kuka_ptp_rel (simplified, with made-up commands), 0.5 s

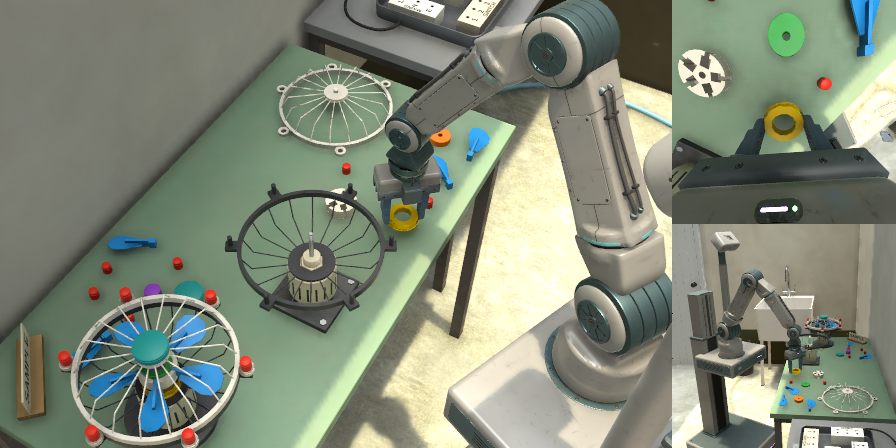R joints 9 30 16 119 -15 32 -136, 493 32 45, 0 0 -100, -44 -90 0, 55. Torso joints 481. Base. Camera -213 714 1199, 51 -38 -77, -60 -80 0

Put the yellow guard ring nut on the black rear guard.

PTP_REL {A1 0.06, A2 -10.69, A3 5.45, A4 -4.51, A5 5.53, A6 14.85, A7 -7.88}
GRIP(49.3)
